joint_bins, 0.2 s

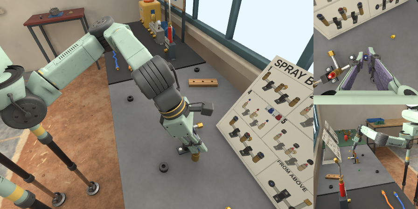R joints -35 108 82 114 92 76 -58, 719 -227 903, 40 -18 -90, -42 -91 0, 10. Torso joints 576. Base. Camera 575 -465 1313, 12 73 -68, 97 -23 -8

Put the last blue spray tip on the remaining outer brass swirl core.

128 128 128 128 128 128 128 46 128 128 128 128
